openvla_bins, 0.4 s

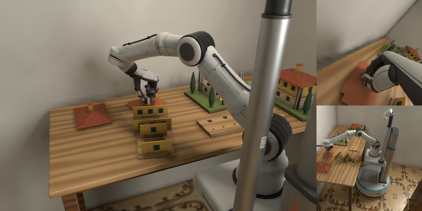R -63 -40 1349, 6 88 48, 81 -32 49, 9, tips 22 53 177, 33 83 178, 9 83 178, -14 57 90, -30 56 81. Base. Camera 621, -3 -89 -46

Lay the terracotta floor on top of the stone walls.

135 83 107 128 128 128 0 128 128 128 128 127 128 128 128 128 128 129 124 127 129 125 128 128 128
